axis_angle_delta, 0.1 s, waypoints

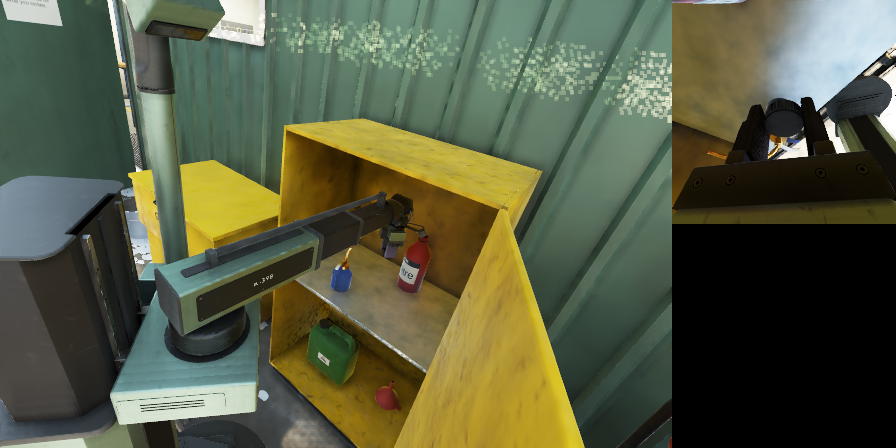R 596 398 208, 0 0 -100, -7 -100 0, 36. Base. Camera 148 -483 809, 23 85 -48, 97 -18 14

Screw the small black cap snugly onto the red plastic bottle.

position: 0.0 0.0 4.0; rotation: 0.39 -0.53 -0.75 0.5; gripper: 2.6
base: 0.0 0.0 -0.1
